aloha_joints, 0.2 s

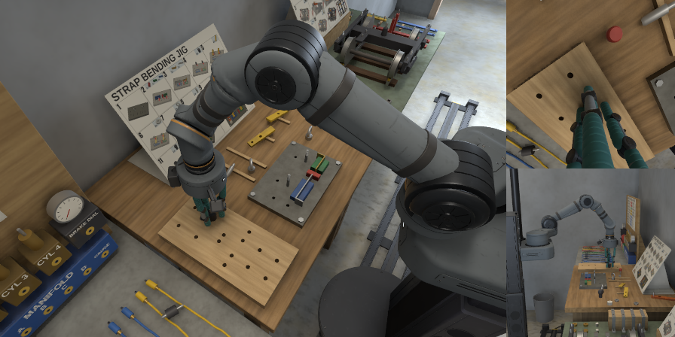R joints -57 57 54 89 -11 43 -9, 564 135 42, 0 0 -100, -4 -100 0, 33. Torso joints 863. Base. Camera 298 487 741, 25 -58 -77, -93 -37 -2
[-1.003, 0.998, 0.938, 1.556, -0.193, 0.757, -0.151, 0.26, 0.863, 0.000, 0.000, 0.000]

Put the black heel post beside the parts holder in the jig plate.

[-1.003, 0.998, 0.938, 1.556, -0.193, 0.758, -0.151, 0.08, 0.863, 0.000, 0.000, 0.000]
